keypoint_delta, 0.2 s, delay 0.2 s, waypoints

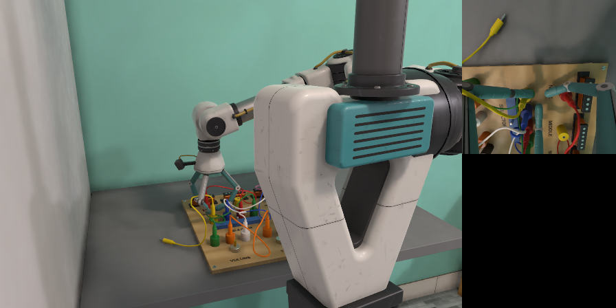R -61 502 944, 0 100 0, 24 0 97, 24, tips 0 -18 168, 16 9 168, -16 9 168. Base. Camera 516, 0 31 95, 100 1 0

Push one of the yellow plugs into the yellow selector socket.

R504496506499500505501500495t500501499i500501500m500500500 B500500500
